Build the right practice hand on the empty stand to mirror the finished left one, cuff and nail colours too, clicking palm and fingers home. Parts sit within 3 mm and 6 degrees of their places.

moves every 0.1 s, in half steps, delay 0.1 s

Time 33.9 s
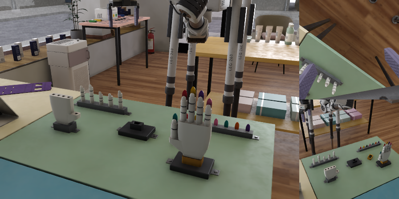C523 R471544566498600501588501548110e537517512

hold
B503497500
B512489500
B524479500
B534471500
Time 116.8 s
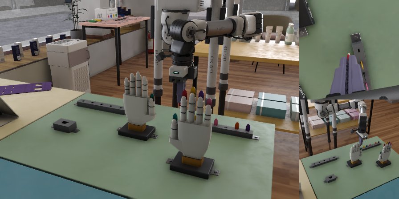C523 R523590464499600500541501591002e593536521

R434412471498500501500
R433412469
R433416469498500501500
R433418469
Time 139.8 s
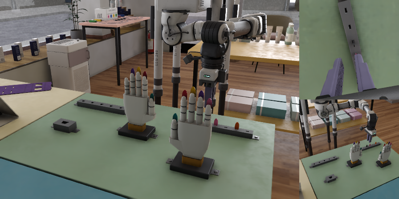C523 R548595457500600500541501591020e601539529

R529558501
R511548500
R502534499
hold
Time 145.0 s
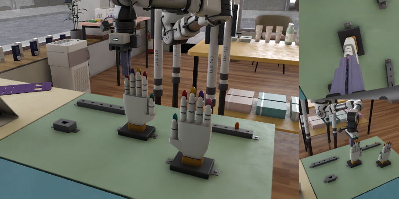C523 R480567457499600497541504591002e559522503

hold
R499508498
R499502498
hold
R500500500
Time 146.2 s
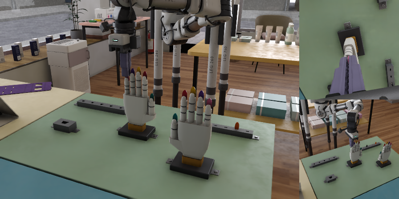C523 R480567457499600497541503591010e558522503

R500500500500500500540
R500500500500500500540
R500500500500500500540
R500500500500500500540
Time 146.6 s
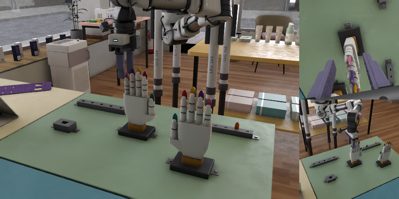C523 R480567457499600497541503591052e558522503

R500500500500500500540
R500500500500500500536
hold
hold
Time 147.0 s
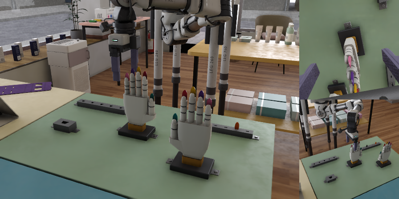C523 R480567457499600497541503591109e558522503

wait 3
R500490500
R501472502
R505452513
R515440531
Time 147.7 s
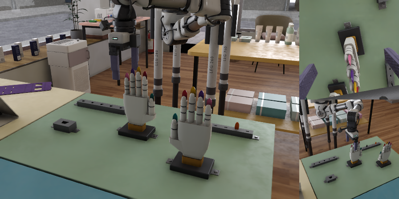C523 R480565457499600497541503591110e558521504

R523434551
R529434566
R529450566500500500500
R523474551e535500516
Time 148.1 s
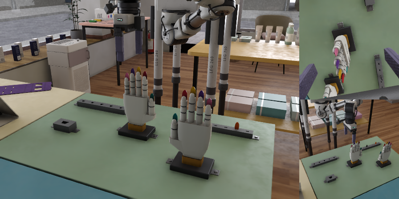C523 R484552466499600497541503591110e563514509

R513494531e522518500
R505502513e508518494
hold
hold
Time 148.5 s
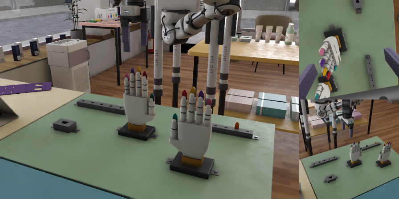C523 R488549474499600497541504591110e568515510

hold
hold
hold
hold
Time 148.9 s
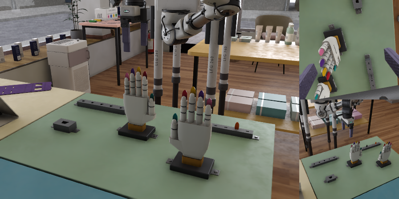C523 R488549474499600497541503591110e568516510

hold
hold
hold
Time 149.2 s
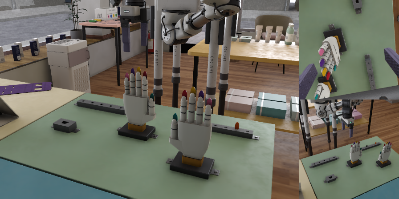C523 R488549474499600497541503591110e568516510

hold
hold
hold
hold
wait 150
done
